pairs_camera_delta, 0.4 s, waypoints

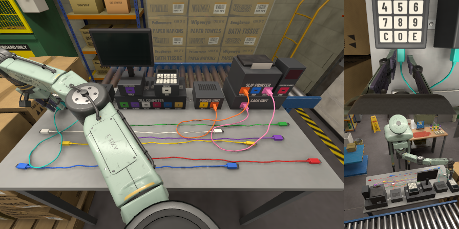R -528 -38 670, 0 50 87, 100 1 0, 26. Base. Head 0 45. Camera 496, 0 -71 -71

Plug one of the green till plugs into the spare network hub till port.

position x=+0 y=-3 z=-25 rotation rx=+0.0 ry=-0.2 rz=-0.2 | base forward=+0 left=+0 turn_left=+0.0
